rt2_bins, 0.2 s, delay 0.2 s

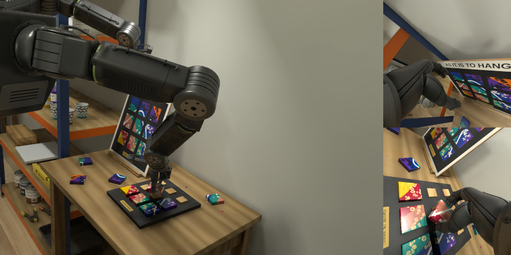R 408 -271 70, 0 0 -100, 93 36 0, 45, tips 13 11 104, 20 69 105, 5 69 105, -8 35 47, -18 34 43. L 594 -2 373, 0 0 -100, -87 -50 0, 65, tips 12 0 105, 20 -78 105, 5 -78 105, -8 -34 55, -18 -33 50. Base. Camera -392 -788 607, 85 43 -31, 48 -87 11

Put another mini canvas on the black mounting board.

0 137 143 126 128 128 88 158 129 129 128 128 128 128 128 128 128 128 128 128 128 129 127 128 128 128 128 128 128 48 128 128 128 128 128 128 128 128 128 128 128 128 128 128 128 128 128 128
